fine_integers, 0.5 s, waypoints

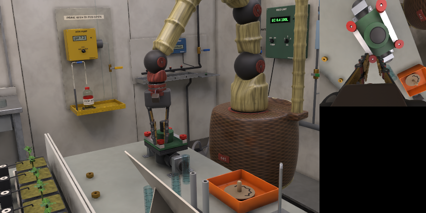R 505 -35 134, -1 0 -100, -77 64 1, 25. Camera 1183 867 513, -59 -78 -23, -79 61 -5
50469,-3496,13375,13308,-28385,-101,2455

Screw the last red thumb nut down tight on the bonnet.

50396,-3565,13439,13459,-28277,-88,3609
